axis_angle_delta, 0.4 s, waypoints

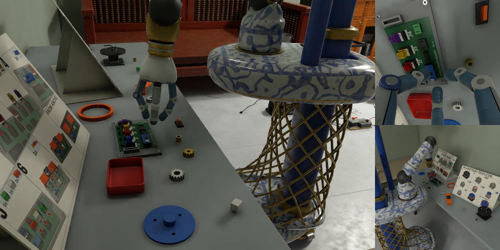R 372 364 73, 10 12 -99, -90 44 -4, 26, tips 0 -22 147, 18 10 147, -18 10 147. Base. Camera 290 1082 427, 0 -89 -46, -100 -1 3

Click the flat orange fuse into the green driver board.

position: -3.2 -2.4 0.7; rotation: 0.37 0.03 -0.93 26.7; gripper: 2.6; thumb: 0.0 0.0 0.0; index: 0.0 0.0 0.0; middle: 0.0 0.0 0.0
base: 0.0 0.0 0.0
